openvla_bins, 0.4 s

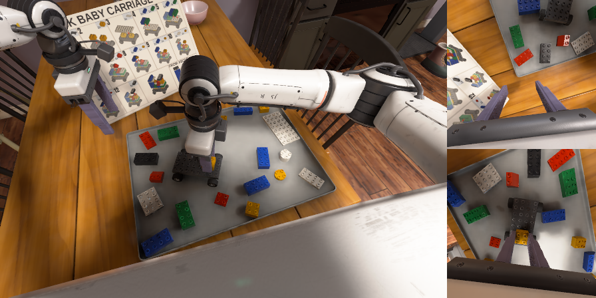R -39 33 541, -1 54 84, 16 -83 54, 30. L -315 -85 566, 0 55 84, 15 83 -54, 74. Base. Head -14 57. Camera 1290, 0 -55 -84

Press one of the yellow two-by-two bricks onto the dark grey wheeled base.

128 125 124 128 128 128 0 128 128 128 128 128 128 147 128 128 128 128 128
